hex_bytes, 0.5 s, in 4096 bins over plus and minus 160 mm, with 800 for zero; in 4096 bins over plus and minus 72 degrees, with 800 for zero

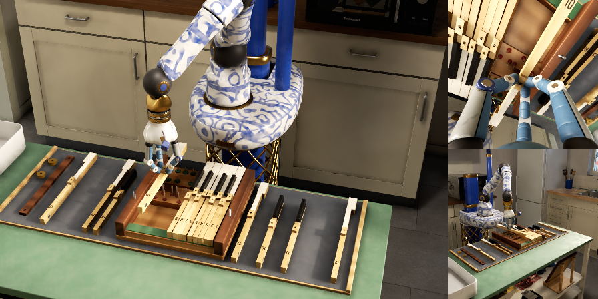R -162 1066 1521, 1 100 -9, -96 4 29, 6, tips 0 -16 146, 6 7 144, -5 7 143. Base. Camera 1197, 0 55 83, 100 -1 0

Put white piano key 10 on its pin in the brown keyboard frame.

7CE56C8DA80D813804EA7800800800800800800800800800800800800
